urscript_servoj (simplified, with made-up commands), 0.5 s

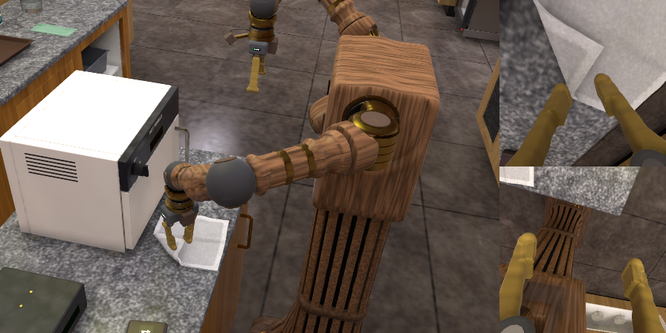R joints 130 32 75 121 122 80 -99, 340 -98 374, 0 0 -100, 0 -100 0, 100. L joints 91 44 57 99 -96 -58 15, 452 247 56, -1 0 -100, -67 -74 0, 29. Torso joints 574. Camera 158 1184 1007, 11 -80 -58, -98 -19 8
right: servoj([2.2766, 0.5596, 1.3025, 2.1072, 2.1327, 1.4015, -1.7237])
right: rq_move(0)
left: servoj([1.5895, 0.7593, 1.0014, 1.7340, -1.6672, -1.0124, 0.2666])
left: rq_move(181)
set_torso([0.574])

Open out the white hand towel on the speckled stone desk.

right: servoj([2.2758, 0.5593, 1.3017, 2.1082, 2.1317, 1.4004, -1.7230])
left: servoj([1.5298, 0.6545, 1.0038, 1.6401, -1.6704, -0.9728, -0.3711])
